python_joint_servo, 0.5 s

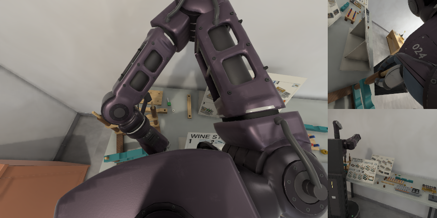R joints 108 3 -108 133 131 -72 -105, 179 -15 259, 1 -1 -100, -79 -62 0, 17, tips 13 25 104, 20 55 105, 5 54 105, -8 36 47, -18 35 43. Torso joints 726. Base. Camera 113 -15 647, 44 -11 -89, -23 -97 0
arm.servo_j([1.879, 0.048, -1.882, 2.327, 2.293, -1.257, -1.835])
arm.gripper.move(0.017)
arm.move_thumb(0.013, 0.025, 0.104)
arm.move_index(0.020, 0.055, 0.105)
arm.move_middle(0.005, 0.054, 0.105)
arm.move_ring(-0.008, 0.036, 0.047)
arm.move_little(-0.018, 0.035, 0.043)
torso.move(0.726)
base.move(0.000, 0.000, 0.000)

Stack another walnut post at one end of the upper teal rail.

arm.servo_j([1.865, 0.035, -1.919, 2.322, 2.261, -1.232, -1.839])
arm.gripper.move(0.002)
arm.move_thumb(0.014, 0.042, 0.098)
arm.move_index(0.019, 0.046, 0.103)
arm.move_middle(0.005, 0.047, 0.102)
arm.move_ring(-0.009, 0.035, 0.047)
arm.move_little(-0.018, 0.035, 0.042)
